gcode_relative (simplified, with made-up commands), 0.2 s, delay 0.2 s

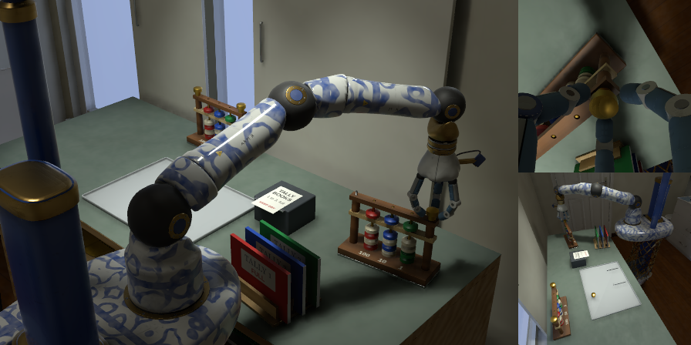R 645 -208 185, 1 1 -100, -92 -39 -1, 33, tips 0 -24 147, 21 13 146, -22 13 147. Base. Camera -580 -876 1029, 62 61 -49, 70 -72 -1

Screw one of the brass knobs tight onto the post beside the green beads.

G91 G1 X0.1 Y0.0 Z0.5 A0.0 B0.1 C25.1 S40.2
M100 (index) 1.2 0.3 0.0
